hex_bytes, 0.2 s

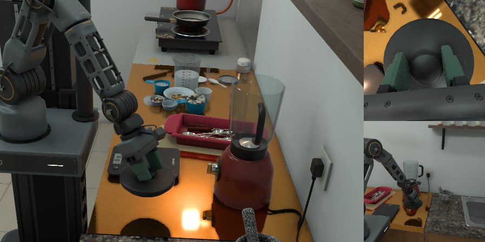R -40 699 1042, 46 85 -26, -50 0 -87, 50. Camera 1648, 3 46 89, 100 -6 0

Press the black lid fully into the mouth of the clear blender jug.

8767FD73980080080099A
